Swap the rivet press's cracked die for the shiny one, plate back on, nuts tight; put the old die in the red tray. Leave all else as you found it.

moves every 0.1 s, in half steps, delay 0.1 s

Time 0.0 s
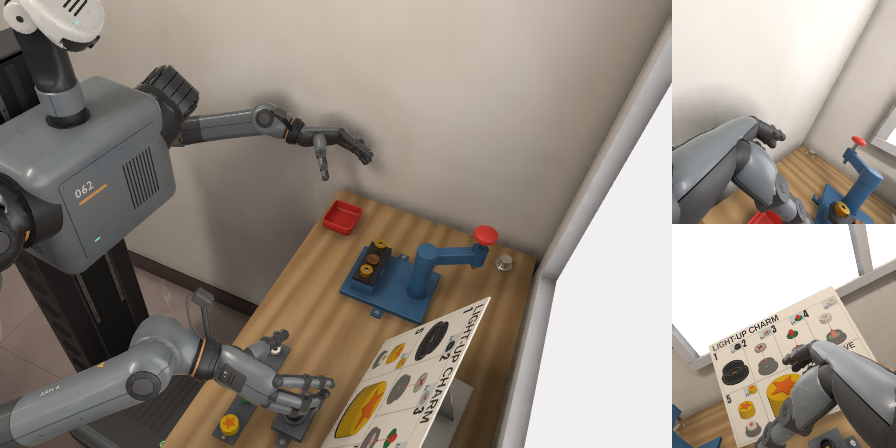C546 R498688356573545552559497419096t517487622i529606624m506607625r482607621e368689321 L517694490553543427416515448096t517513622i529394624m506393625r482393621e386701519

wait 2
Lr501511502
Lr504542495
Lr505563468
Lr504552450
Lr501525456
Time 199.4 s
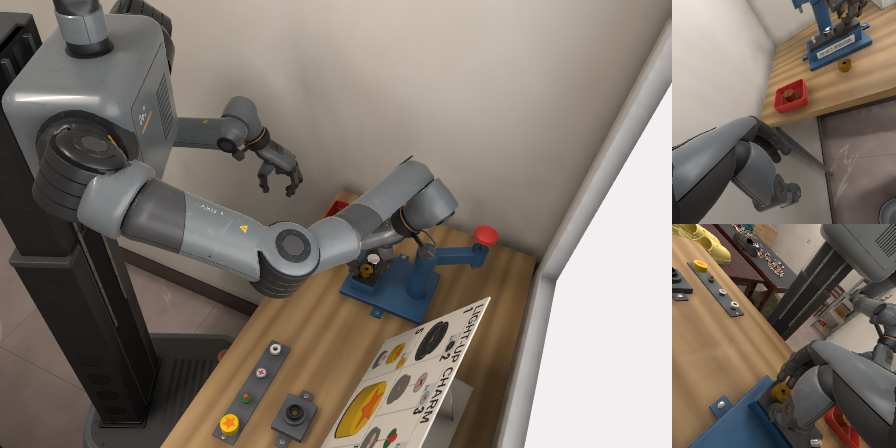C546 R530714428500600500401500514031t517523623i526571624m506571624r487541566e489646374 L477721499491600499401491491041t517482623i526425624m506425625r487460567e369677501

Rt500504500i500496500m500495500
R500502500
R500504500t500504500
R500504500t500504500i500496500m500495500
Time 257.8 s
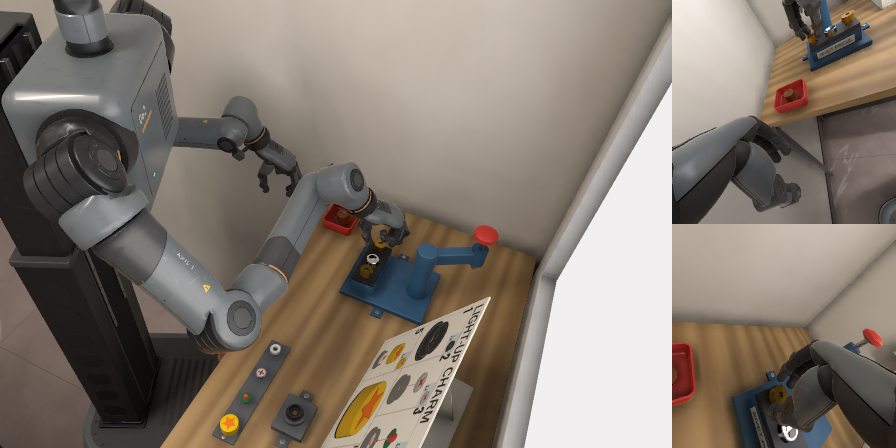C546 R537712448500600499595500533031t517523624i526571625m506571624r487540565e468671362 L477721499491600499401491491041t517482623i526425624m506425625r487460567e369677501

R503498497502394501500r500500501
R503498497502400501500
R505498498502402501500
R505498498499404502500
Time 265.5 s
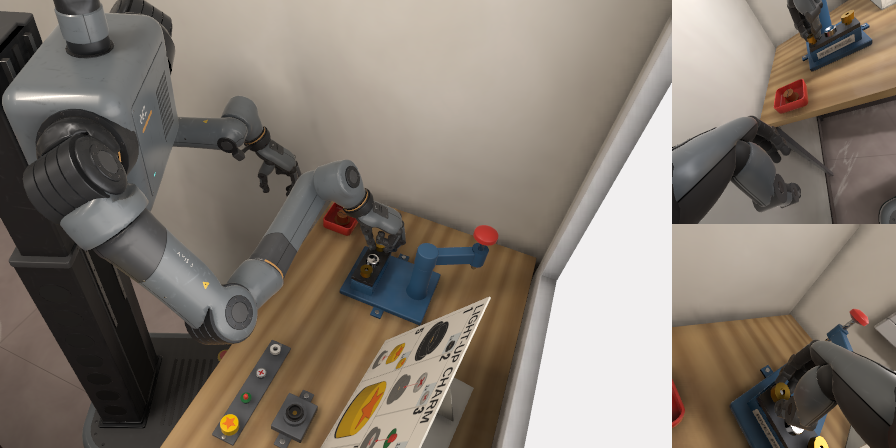C546 R538715447500600501600500496015t511531622i525564624m506561623r487542557e465676371 L477721499491600499401491492041t517482623i526425624m506425625r487460567e369677501

R501500504500580500500
R502500501499596502500e503498599
R498500499499568502500
R498500495t505525489m500483492
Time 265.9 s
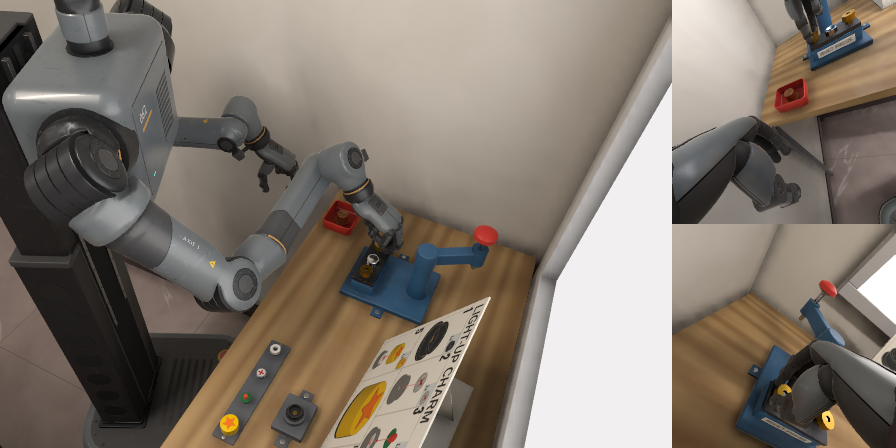C546 R538715449500600501583500444012t523534622i525561624m506565625r486542556e465678386 L477721500491600499401491491041t517482623i526425624m506425625r487460567e369677501

R494500492498506499500t501523491m500481492
Rt494518492i499487495
R490498492
Rt495517492m500483493 L496498499
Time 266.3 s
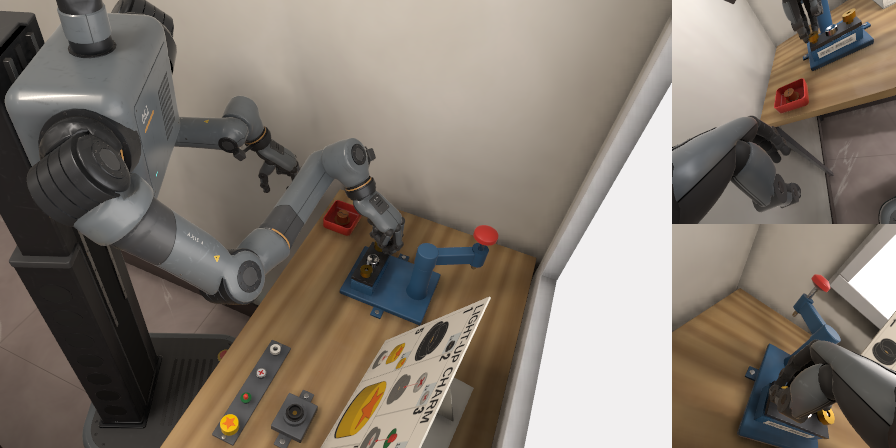C546 R539715449501600500580499440001t528542619i525558623m506564624r486542556e466677390 L478721499491600499401491491041t517482623i526425624m506425625r487460567e369677501

Rt495509497i500494498m500489496r500500503 L497498497
R491496490t493492502i501506501m500500499r500499505
R491494490t492480504i501514501m500508500r500496507
R491490490t491478503i501514501m500509500r500498507
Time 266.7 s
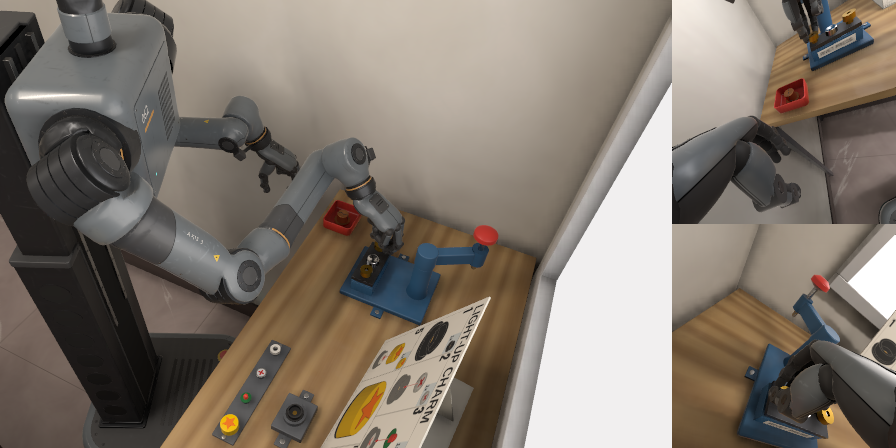C546 R539714449501600500580499440007t527539621i525561624m506565624r487542560e466677390 L478721499491600499401491491041t517482623i526425624m506425625r487460567e369677501

R491476488500494500500t490480502m500509500r500500506
R493464489502482501500t493491500m500503500r500501504
R491474482499454502500t497499500i500501500
R488488473497426501500t499503500 L499500502
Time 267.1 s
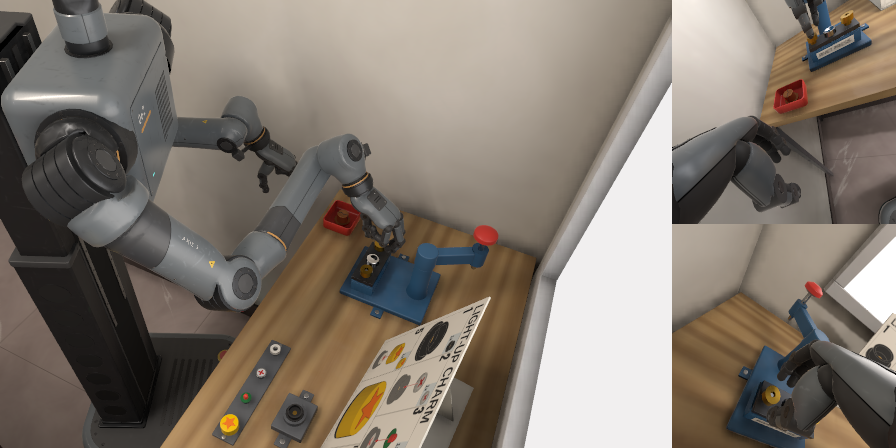C546 R537709446500600501585500447039t516518623i526573625m506574624r487540567e465677387 L477721499491600499401491492041t517482623i526425624m506425625r487460567e369677501

R485496465500414500500t501503500i500499500e485498378
R482498462500412500500e484486376
R482500462500410500500e482474383
R483500464500410500500e483462392
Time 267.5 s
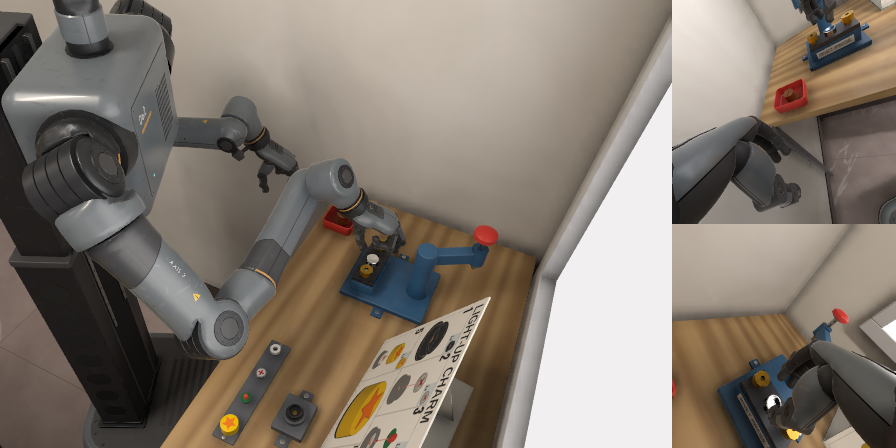C546 R534708439500600499600500507035t517521623i526572625m506573624r487540567e463677364 L477721499491600499401491492041t517482623i526425624m506425625r487460567e369677501

R484500462500412500500e488450401
R484500462500414500500
R487504466502422501500 L501500498
R489510471502434501500
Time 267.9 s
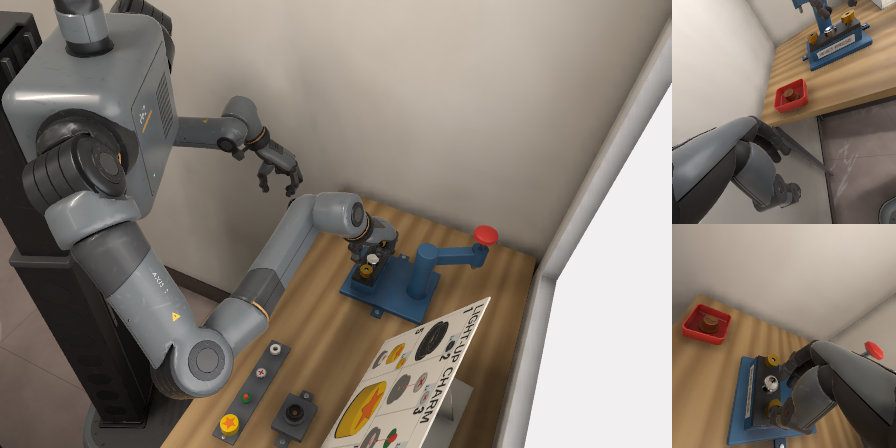C546 R530708431501600499575500566035t517521623i526572625m506573624r487540567e460667343 L477721499491600499401491491041t517482623i526425624m506425625r487460567e369677501

R494516481502460501500
R498520493
R499520497499498502500
R500512500
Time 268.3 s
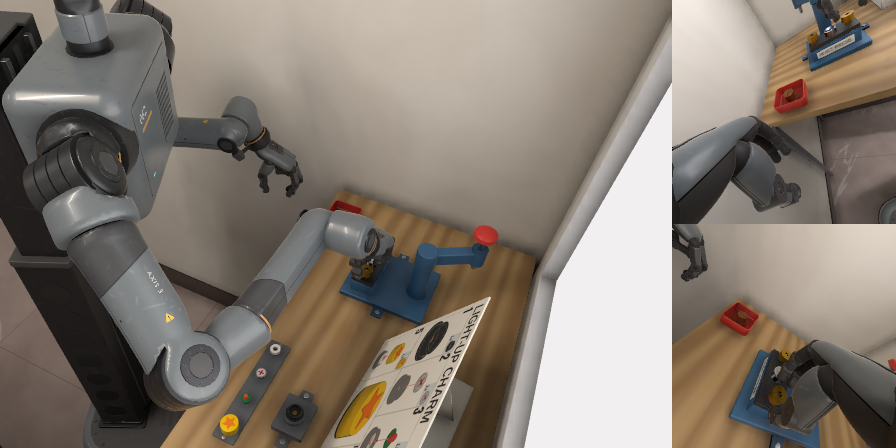C546 R529712428501600500557499582035t517521623i526572625m506573624r487540567e461660337 L477721499491600499401491491041t517482623i526425624m506425625r487460567e369677501

hold
R500502500
hold
R500500500
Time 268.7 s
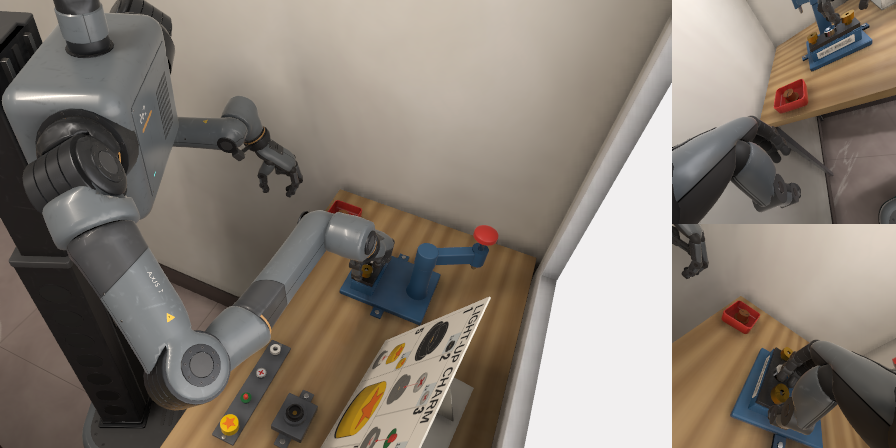C546 R529713428500600500557500582035t517521623i526572625m506573624r487540567e461661337 L477721499491600499401491491041t517482623i526425624m506425625r487460567e369677501

hold
hold
R501500498
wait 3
R502504501500502500500t500504500i500495500m500496500
R504508501500504500500
R503508503t500504500i500495500m500496500
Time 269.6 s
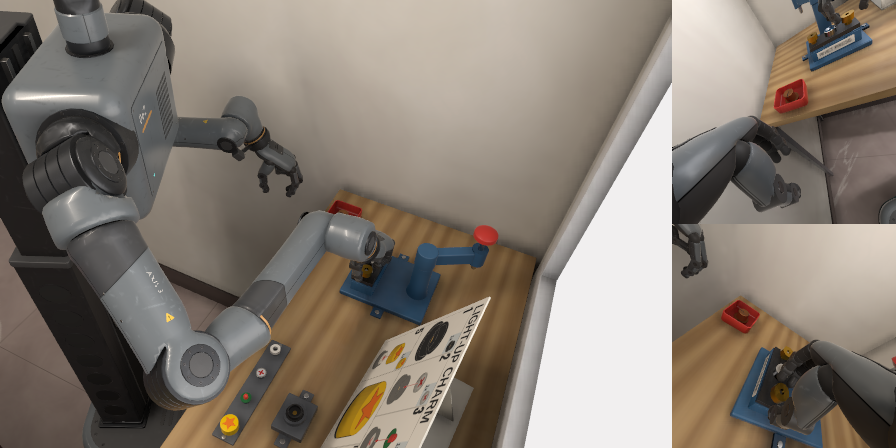C546 R529714428500600500558500582033t517521623i526571625m506572624r487540567e461661337 L477721499491600499401491491041t517482623i526425624m506425625r487460567e369677501

R502506501t500504500i500495500m500496500
R500502500i500495500m500496500
R500500500500508500500t500503500i500497500m500496500
R498502499500548500500t500504500i500500499m500496500
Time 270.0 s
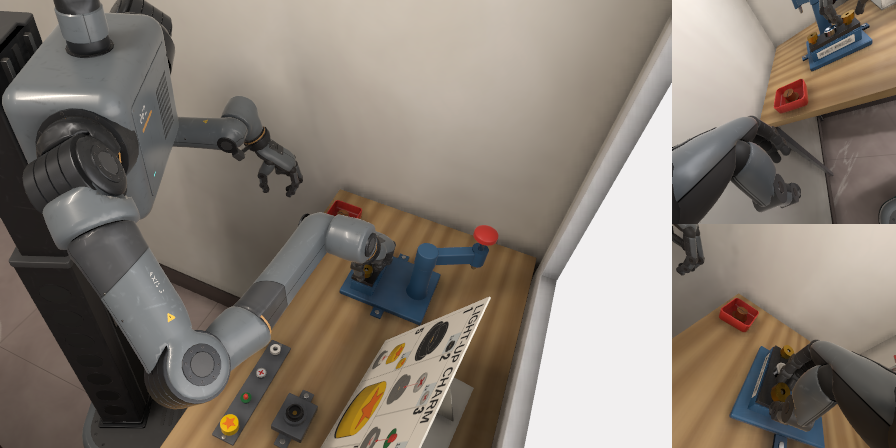C546 R529715428500600500559500581023t517526623i525566625m506567624r487540567e460662338 L477721499491600499401491491041t517482623i526425624m506425625r487460567e369677501

R497502501500590500500t500501500m500496500
R497500501500612500500i500499500m500501500
R499498502501612498500t501511497i499492499m500495498r500500498
R500498500501574498500t502523492i499486496m500489495r500500497
